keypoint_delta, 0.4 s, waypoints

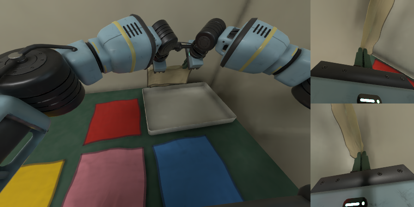R 155 249 527, -12 78 61, -12 -62 77, 2. L 1 252 500, -11 79 61, 14 62 -78, 2. Base. Head -5 45. Camera 441, 0 71 71, 100 0 0

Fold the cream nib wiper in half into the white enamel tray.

R500524499500496504501502497 L500524499499496503500502496 B500500500
